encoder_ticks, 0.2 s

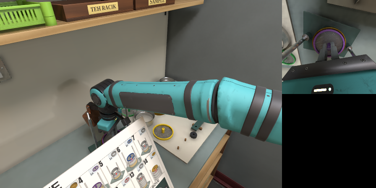R joints -22 13 94 0 73 -14, 725 273 872, 0 0 -100, -59 81 0, 13. Base. Camera 252 413 1407, 71 -43 -56, -54 -84 -3
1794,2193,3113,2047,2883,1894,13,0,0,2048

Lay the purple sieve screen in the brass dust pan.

1794,2196,3125,2047,2868,1893,0,0,0,2048
